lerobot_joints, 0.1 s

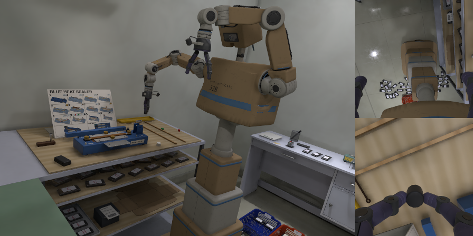R joints 36 103 -64 102 -61 4 19, 186 -606 168, 0 0 -100, 28 96 0, 19, tips 0 -16 146, 0 19 146. L joints 162 -8 -137 84 -27 76 -73, 341 59 526, 0 0 -100, 0 -100 0, 126, tips 0 75 146, 0 -74 147. Torso joints 654. Base. Camera 1066 882 600, -60 -76 -25, -80 58 15
{"right_j1.pos": 35.9, "right_j2.pos": 102.9, "right_j3.pos": -63.7, "right_j4.pos": 102.1, "right_j5.pos": -61.2, "right_j6.pos": 4.4, "right_j7.pos": 19.4, "right_grip.pos": 15, "right_thumb_x.pos": 0.0, "right_thumb_y.pos": -16.5, "right_thumb_z.pos": 145.6, "right_index_x.pos": 0.0, "right_index_y.pos": 18.7, "right_index_z.pos": 145.9, "left_j1.pos": 162.3, "left_j2.pos": -8.3, "left_j3.pos": -137.3, "left_j4.pos": 83.7, "left_j5.pos": -26.8, "left_j6.pos": 76.2, "left_j7.pos": -73.1, "left_grip.pos": 100, "left_thumb_x.pos": 0.0, "left_thumb_y.pos": 74.6, "left_thumb_z.pos": 146.0, "left_index_x.pos": 0.0, "left_index_y.pos": -74.0, "left_index_z.pos": 146.5, "t1.pos": 654.2, "forward.pos": 0.0, "left.pos": 0.0, "turn_left.pos": 0.0}

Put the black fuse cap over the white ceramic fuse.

{"right_j1.pos": 37.6, "right_j2.pos": 92.5, "right_j3.pos": -53.0, "right_j4.pos": 100.6, "right_j5.pos": -74.2, "right_j6.pos": -1.1, "right_j7.pos": 17.4, "right_grip.pos": 3, "right_thumb_x.pos": 0.0, "right_thumb_y.pos": -1.9, "right_thumb_z.pos": 139.8, "right_index_x.pos": 0.0, "right_index_y.pos": -3.4, "right_index_z.pos": 137.1, "left_j1.pos": 162.3, "left_j2.pos": -8.2, "left_j3.pos": -137.2, "left_j4.pos": 83.7, "left_j5.pos": -26.8, "left_j6.pos": 76.3, "left_j7.pos": -73.1, "left_grip.pos": 100, "left_thumb_x.pos": 0.0, "left_thumb_y.pos": 74.6, "left_thumb_z.pos": 146.0, "left_index_x.pos": 0.0, "left_index_y.pos": -74.0, "left_index_z.pos": 146.5, "t1.pos": 654.2, "forward.pos": 0.0, "left.pos": 0.0, "turn_left.pos": 0.0}
